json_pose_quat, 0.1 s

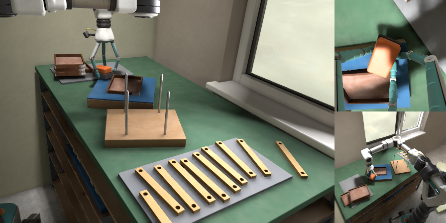R 428 -464 859, -7 -5 -100, 67 -74 -1, 36, tips 0 -46 198, 13 9 196, -3 11 195. Base. Camera -808 -497 1290, 88 -18 -44, -16 -98 8
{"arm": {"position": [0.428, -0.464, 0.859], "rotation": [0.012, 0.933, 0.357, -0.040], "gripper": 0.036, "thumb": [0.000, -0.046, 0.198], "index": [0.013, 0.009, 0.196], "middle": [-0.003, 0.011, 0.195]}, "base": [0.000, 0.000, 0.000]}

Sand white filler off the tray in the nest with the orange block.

{"arm": {"position": [0.410, -0.453, 0.858], "rotation": [0.013, 0.933, 0.357, -0.039], "gripper": 0.022, "thumb": [0.000, -0.003, 0.188], "index": [0.009, -0.014, 0.190], "middle": [-0.009, -0.017, 0.191]}, "base": [0.000, 0.000, 0.001]}
